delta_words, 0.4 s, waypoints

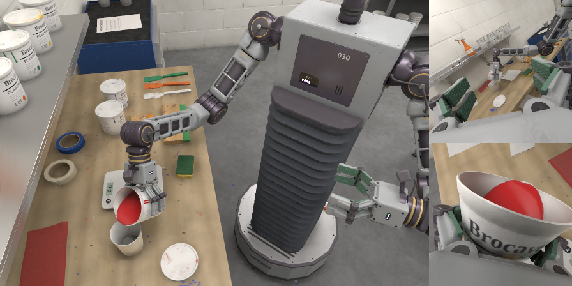R -221 794 493, 2 83 -55, -86 29 41, 104. L 272 569 409, -89 7 46, 46 22 86, 112. Camera 933, 0 72 69, 100 0 0

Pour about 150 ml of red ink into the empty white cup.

R up 2 tipaway 1 tipright 1 close 5 L right 0
